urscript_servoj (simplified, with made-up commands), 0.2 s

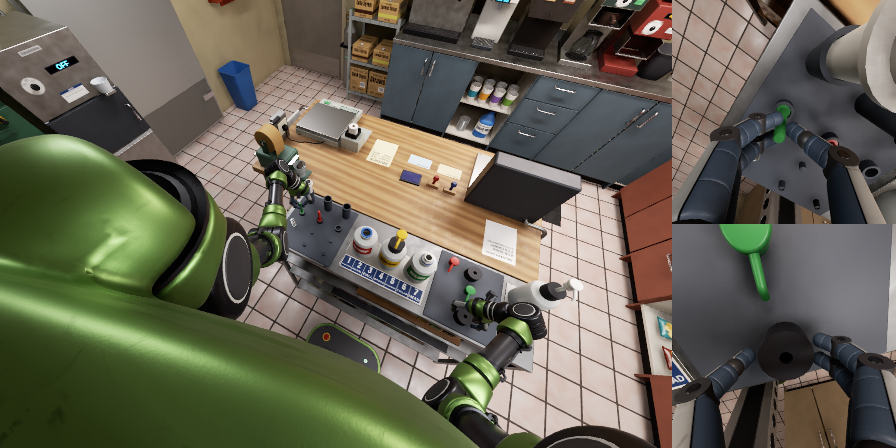R joints 27 1 87 38 -98 75, 435 -329 33, 0 -2 -100, -18 -98 2, 63, tips 0 -40 146, 12 40 147, -12 40 147. L joints 34 24 62 37 -89 86, 549 468 73, -3 4 -100, 53 -85 -5, 2, tips 0 10 146, 12 -10 147, -12 -10 147. Torso joints 832. Base. Camera 93 33 933, 44 24 -86, 48 -88 0
right: servoj([0.4739, 0.0126, 1.5114, 0.6581, -1.7162, 1.3065])
right: rq_move(128)
right: set_thumb([0.000, -0.040, 0.146])
right: set_index([0.012, 0.040, 0.147])
right: set_middle([-0.012, 0.040, 0.147])
left: servoj([0.6004, 0.4251, 1.0837, 0.6503, -1.5491, 1.4995])
left: rq_move(250)
left: set_thumb([0.000, 0.010, 0.146])
left: set_index([0.012, -0.010, 0.147])
left: set_middle([-0.012, -0.010, 0.147])
set_torso([0.832])
set_base([0.000, 0.000, 0.0000])

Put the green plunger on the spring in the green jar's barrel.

right: rq_move(127)
right: set_thumb([0.000, -0.041, 0.146])
right: set_index([0.012, 0.041, 0.147])
left: servoj([0.6003, 0.4247, 1.0889, 0.6501, -1.5527, 1.5025])
left: rq_move(255)
left: set_thumb([0.000, 0.008, 0.146])
left: set_index([0.012, -0.007, 0.146])
left: set_middle([-0.012, -0.010, 0.146])
set_base([0.000, 0.000, -0.0002])
